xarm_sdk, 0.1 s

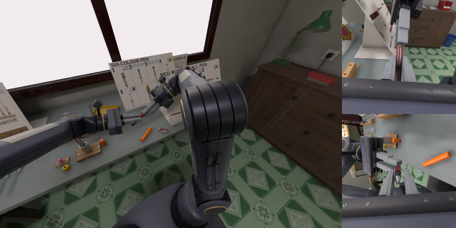R 415 -122 171, 6 82 -58, 15 -58 -80, 19. L 419 -77 150, -6 -96 -26, -100 7 0, 12. Base. Camera 43 -39 527, 62 -34 -71, -48 -88 0
right.set_servo_cartesian([415.0, -122.4, 170.8, -125.7, -8.9, 2.5])
right.set_gripper_position(146)
left.set_servo_cartesian([419.2, -77.3, 149.8, -179.8, -74.9, -94.0])
left.set_gripper_position(95)
base.move(0.0, 0.0, 0.0)

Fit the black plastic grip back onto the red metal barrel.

right.set_servo_cartesian([414.7, -122.9, 171.2, -126.0, -10.4, 3.6])
left.set_servo_cartesian([419.4, -77.1, 149.4, -179.9, -74.9, -93.9])
left.set_gripper_position(1)
base.move(0.0, 0.2, 0.0)
